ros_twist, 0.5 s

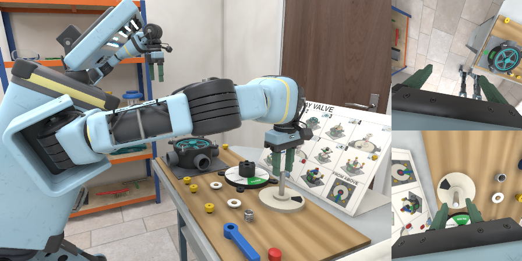R 604 -378 116, 1 1 -100, -100 -4 -1, 42. L 489 317 345, 0 0 -100, 0 -100 0, 110. Base. Camera 59 -871 442, 45 85 -28, 88 -48 -3

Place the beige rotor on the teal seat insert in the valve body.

right_twist: {linear: {x: 0.003, y: 0.000, z: -0.074}, angular: {x: 0.00, y: 0.00, z: 0.00}}
right_gripper: {position: 0.042}
left_twist: {linear: {x: 0.000, y: 0.000, z: 0.000}, angular: {x: 0.00, y: 0.00, z: 0.00}}
left_gripper: {position: 0.110}
cmd_vel: {linear: {x: 0.000, y: 0.000}, angular: {z: 0.000}}
